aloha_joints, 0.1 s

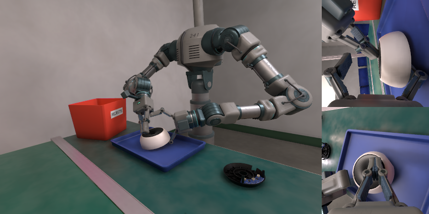R joints 54 13 -74 97 -142 55 60, 481 157 64, 36 61 -70, 43 -78 -46, 0. L joints -10 41 -17 119 -113 15 -125, 449 172 64, 76 -62 -21, -16 14 -98, 96. Torso joints 321. Camera 768 681 264, -56 -80 -19, -81 58 -6
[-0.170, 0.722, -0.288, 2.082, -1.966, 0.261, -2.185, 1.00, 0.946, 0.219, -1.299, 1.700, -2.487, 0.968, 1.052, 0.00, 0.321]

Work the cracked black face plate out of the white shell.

[-0.166, 0.718, -0.286, 2.083, -1.971, 0.267, -2.181, 0.99, 0.932, 0.205, -1.299, 1.685, -2.479, 0.974, 1.069, 0.00, 0.321]
